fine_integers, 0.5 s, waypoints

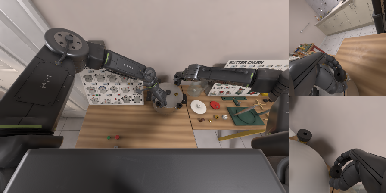R 557 -223 165, -2 -1 -100, 100 5 -2, 34, tips 11 17 104, 21 64 106, 5 63 105, -8 34 48, -18 34 43. L 394 -79 165, 1 2 -100, 55 83 2, 35, tips 13 -15 104, 21 -62 105, 6 -62 105, -8 -35 48, -18 -33 43. Base. Head 0 58. Camera 123 0 679, 53 0 -85, 0 -100 0
55709,-22265,16467,-21597,-22776,335,3363,1132,1708,10397,2069,6399,10554,491,6264,10467,-787,3407,4835,-1847,3405,4280,39387,-7896,16495,9046,30070,285,3459,1300,-1502,10442,2070,-6208,10493,588,-6235,10480,-836,-3486,4790,-1841,-3328,4300,0,0,0,-13,10121

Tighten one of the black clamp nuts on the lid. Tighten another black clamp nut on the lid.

56009,-22538,16621,-10374,-29646,93,3763,1235,1423,10403,1975,6515,10552,490,6428,10564,-808,3422,5354,-1750,3302,4800,39399,-7947,16732,-4167,31129,-87,3749,1302,-1308,10439,2075,-6286,10494,575,-6282,10456,-836,-3486,4990,-1741,-3328,4400,5,4,0,-12,10120
